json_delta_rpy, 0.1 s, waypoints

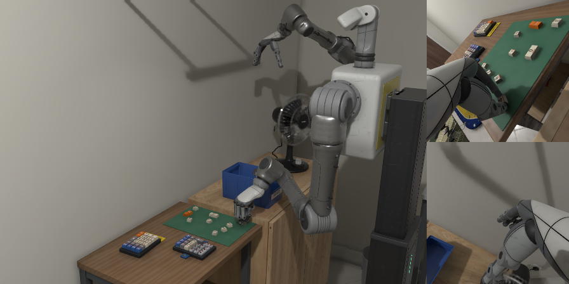R 535 -257 1382, 0 0 -100, 100 -6 0, 104, tips 9 -10 133, 25 112 135, 7 113 135, -11 113 131. L 422 118 820, 0 0 -100, -43 -90 0, 4, tips 16 -36 134, 17 -65 135, 7 -47 80, -11 -44 71. Base. Camera -365 1536 1647, 52 -80 -30, -83 -55 1

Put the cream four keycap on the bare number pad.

{"right": {"position": {"x": 0.3, "y": 0.5, "z": 0.0}, "rotation": {"roll": -0.1, "pitch": -0.1, "yaw": 0.0}, "thumb": {"thumb_x": 0.0, "thumb_y": 0.1, "thumb_z": 0.0}, "index": {"index_x": 0.0, "index_y": -0.1, "index_z": 0.0}, "middle": {"middle_x": 0.0, "middle_y": -0.1, "middle_z": 0.0}, "ring": {"ring_x": 0.0, "ring_y": -0.1, "ring_z": 0.0}}, "left": {"position": {"x": 0.4, "y": -0.3, "z": 0.8}, "rotation": {"roll": -0.1, "pitch": 0.0, "yaw": -0.5}, "grip": 0.00, "thumb": {"thumb_x": 0.0, "thumb_y": -4.0, "thumb_z": -1.7}, "index": {"index_x": 0.9, "index_y": 4.3, "index_z": -1.5}, "middle": {"middle_x": 0.0, "middle_y": 0.1, "middle_z": -2.6}, "ring": {"ring_x": 0.0, "ring_y": 0.0, "ring_z": -2.5}}, "base": {"forward": -0.2, "left": 0.2, "turn_left": 0.0}}
